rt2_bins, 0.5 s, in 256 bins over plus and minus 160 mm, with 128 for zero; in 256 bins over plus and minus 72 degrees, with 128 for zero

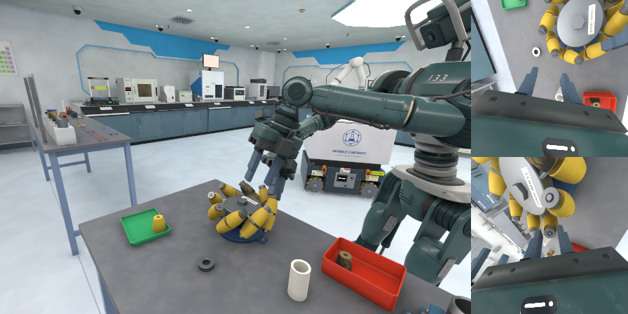R 611 146 117, 32 63 -70, -60 -44 -67, 29. L 681 256 216, 35 2 -94, -90 -29 -34, 45. Base. Camera 769 741 424, -6 -95 -31, -100 5 3

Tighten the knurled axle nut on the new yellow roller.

0 128 128 128 128 128 128 234 128 128 128 128 128 128 150 128 128 128
